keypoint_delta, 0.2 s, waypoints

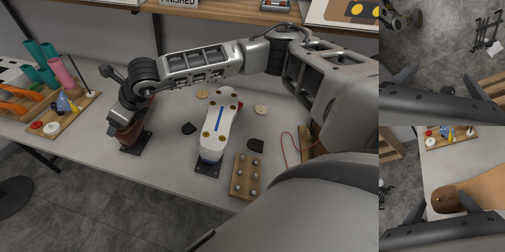R -202 373 328, -54 82 17, 30 0 95, 80. L -542 386 -222, 0 100 0, -85 0 -52, 110. Base. Head -32 50. Camera 1304, 0 77 64, 100 0 0

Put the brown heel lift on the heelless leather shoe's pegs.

R501499502499501496502501505 L500500501 B500500500 E500500
